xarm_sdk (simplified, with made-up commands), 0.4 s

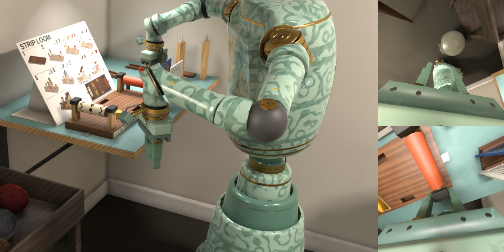R 362 -366 97, 0 0 -100, -65 -76 0, 39. L 431 325 125, 0 0 -100, 25 -97 0, 43. Base. Camera 568 1489 741, -17 -90 -40, -98 16 7
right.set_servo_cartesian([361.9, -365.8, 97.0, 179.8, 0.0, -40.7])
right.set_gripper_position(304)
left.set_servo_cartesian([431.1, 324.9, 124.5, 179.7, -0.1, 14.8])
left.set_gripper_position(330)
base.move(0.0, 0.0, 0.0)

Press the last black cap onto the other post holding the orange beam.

right.set_servo_cartesian([362.3, -365.8, 97.6, 179.8, 0.0, -41.2])
right.set_gripper_position(404)
left.set_servo_cartesian([431.3, 324.9, 124.4, 179.7, -0.1, 14.8])
base.move(0.0, -0.2, 0.0)
